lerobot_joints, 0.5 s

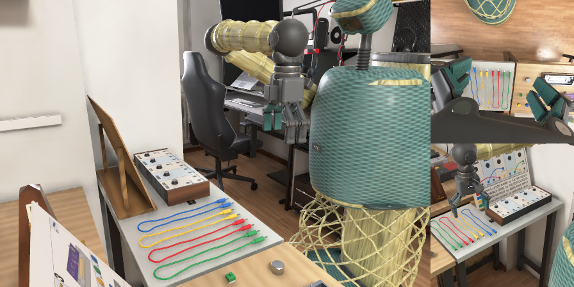R joints 121 2 91 99 121 87 -83, 492 274 248, 0 0 -100, 0 100 0, 112. Torso joints 467. Base. Camera 846 938 471, -25 -92 -31, -96 26 -1
{"j1.pos": 120.9, "j2.pos": 2.3, "j3.pos": 91.2, "j4.pos": 99.5, "j5.pos": 120.9, "j6.pos": 87.3, "j7.pos": -83.2, "grip.pos": 100, "t1.pos": 466.9, "forward.pos": 0.0, "left.pos": 0.0, "turn_left.pos": 0.0}

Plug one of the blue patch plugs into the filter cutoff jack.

{"j1.pos": 120.7, "j2.pos": 2.4, "j3.pos": 91.1, "j4.pos": 99.4, "j5.pos": 120.8, "j6.pos": 87.3, "j7.pos": -83.4, "grip.pos": 100, "t1.pos": 466.9, "forward.pos": -99.8, "left.pos": 5.0, "turn_left.pos": -6.1}
